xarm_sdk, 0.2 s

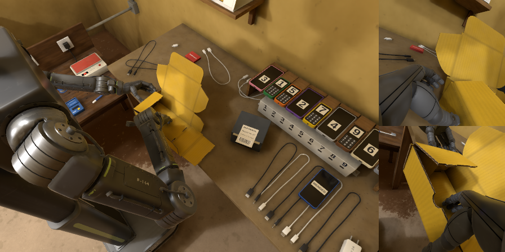R 337 -28 871, -12 -6 -99, 79 60 -14, 81, tips 13 -6 104, 18 89 104, 3 91 105, -10 90 102, -23 88 86. L 400 133 905, 23 -88 -41, -97 -25 -1, 62, tips 13 -2 104, 18 -76 106, 3 -76 105, -11 -76 102, -23 -77 91. Base. Camera 167 -533 1668, 29 46 -84, 77 -64 -9
right.set_servo_cartesian([336.7, -28.3, 871.2, -172.2, -1.3, 127.1])
right.set_gripper_position(850)
right.move_thumb(13.1, -6.5, 103.6)
right.move_index(17.5, 89.4, 103.7)
right.move_middle(3.0, 90.6, 104.5)
right.move_ring(-10.1, 90.4, 102.0)
right.move_little(-23.5, 88.0, 85.7)
left.set_servo_cartesian([400.3, 132.7, 904.9, -179.1, -66.0, -76.2])
left.set_gripper_position(649)
left.move_thumb(13.4, -1.8, 104.4)
left.move_index(17.7, -75.6, 105.6)
left.move_middle(3.3, -76.3, 105.2)
left.move_ring(-10.8, -76.1, 101.9)
left.move_little(-23.4, -77.0, 90.8)
base.move(0.0, 0.0, 0.0)

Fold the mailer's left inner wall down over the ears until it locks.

right.set_servo_cartesian([329.9, -29.4, 854.0, -167.7, -2.8, 127.9])
right.set_gripper_position(718)
right.move_thumb(12.6, -5.4, 103.8)
right.move_index(17.6, 89.3, 103.8)
right.move_middle(11.8, 80.1, 109.0)
right.move_ring(-10.0, 90.7, 101.9)
right.move_little(-23.4, 88.2, 85.7)
left.set_servo_cartesian([424.4, 132.8, 904.1, -179.3, -66.0, -76.0])
left.set_gripper_position(530)
left.move_thumb(22.9, -4.7, 104.6)
left.move_index(17.6, -76.2, 105.5)
left.move_middle(3.3, -76.9, 105.2)
left.move_ring(-10.8, -76.6, 101.9)
left.move_little(-23.4, -77.4, 90.6)
